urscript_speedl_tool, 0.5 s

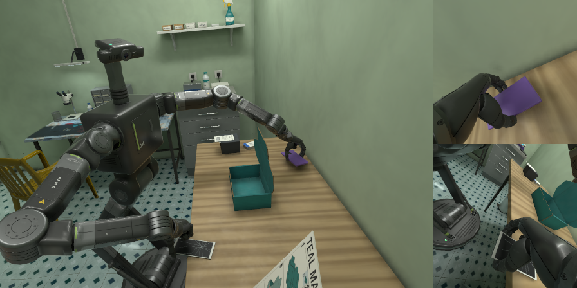R -188 688 631, 0 100 1, 27 -1 96, 65, tips 15 5 125, 24 85 126, 7 86 126, -10 41 66, -22 39 59. L 351 649 1124, 2 100 0, -96 2 -29, 65, tips 15 -6 124, 24 -86 125, 6 -86 125, -10 -41 57, -22 -41 51. Base. Camera 1548, -4 44 90, 100 8 0

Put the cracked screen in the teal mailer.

speedl(in_tool([0.001, 0.000, 0.000, 0.00, 0.00, 0.00]), a=5) # right
rq_move(125) # right
set_thumb([0.002, 0.033, -0.002]) # right
set_index([-0.002, -0.013, 0.000]) # right
set_middle([0.000, -0.012, -0.002]) # right
set_ring([0.000, 0.000, -0.010]) # right
set_little([0.003, 0.001, -0.010]) # right
speedl(in_tool([-0.112, 0.163, -0.076, -0.01, -0.01, 0.12]), a=5) # left
rq_move(121) # left
set_thumb([0.000, 0.000, 0.000]) # left
set_index([0.000, 0.000, 0.000]) # left
set_middle([0.000, 0.000, 0.000]) # left
set_ring([-0.001, -0.003, -0.002]) # left
set_little([0.000, 0.000, 0.000]) # left
set_base([0.000, 0.000, 0.000])
